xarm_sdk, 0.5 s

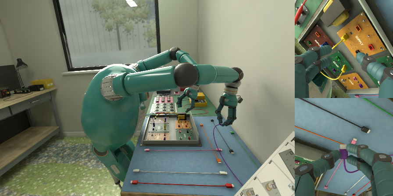R 567 -175 130, -18 -8 -98, 46 -89 -1, 9, tips 0 -14 145, 12 12 146, -12 12 146. L 400 66 122, -40 12 -91, 66 -65 -38, 41, tips 0 30 145, 12 -29 146, -12 -29 146. Base. Camera 305 -937 501, -13 95 -28, 99 11 -8
right.set_servo_cartesian([567.5, -175.1, 129.9, -179.5, 11.6, 27.3])
right.set_gripper_position(61)
right.move_thumb(0.0, -14.1, 145.1)
right.move_index(11.5, 12.0, 146.5)
right.move_middle(-11.5, 12.2, 146.0)
left.set_servo_cartesian([399.8, 65.6, 122.1, -157.4, 10.3, 49.9])
left.set_gripper_position(279)
left.move_thumb(0.0, 29.7, 145.5)
left.move_index(11.5, -28.6, 146.2)
left.move_middle(-11.5, -29.0, 146.2)
base.move(0.0, 0.0, 0.0)

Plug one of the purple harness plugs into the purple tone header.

right.set_servo_cartesian([561.4, -237.0, 211.5, -179.4, 21.6, -22.1])
right.set_gripper_position(0)
right.move_thumb(0.0, -2.4, 140.0)
right.move_index(11.5, 3.4, 143.3)
right.move_middle(-11.5, 4.2, 143.0)
left.set_servo_cartesian([396.5, 58.0, 138.9, -160.2, 12.2, 66.1])
left.set_gripper_position(277)
left.move_thumb(0.0, 29.8, 145.4)
left.move_index(11.5, -28.7, 146.1)
left.move_middle(-11.5, -29.1, 146.1)
base.move(-0.1, 0.0, 0.0)
